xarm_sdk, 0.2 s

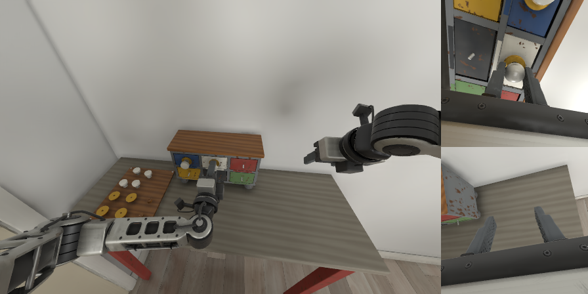R 472 -216 236, 56 2 -83, 5 -100 0, 62. L 481 96 147, 100 4 0, 0 6 100, 29. Base. Camera 125 14 526, 78 12 -62, 16 -99 0
right.set_servo_cartesian([471.7, -215.9, 235.8, 179.8, -34.4, 2.7])
right.set_gripper_position(483)
left.set_servo_cartesian([481.3, 96.0, 147.0, 90.1, 3.5, 92.6])
left.set_gripper_position(221)
base.move(0.0, 0.0, 0.0)

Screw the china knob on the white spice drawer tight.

right.set_servo_cartesian([471.6, -215.9, 235.8, 179.8, -34.4, 2.7])
left.set_servo_cartesian([481.5, 96.0, 147.2, 90.2, -24.2, 92.5])
left.set_gripper_position(180)
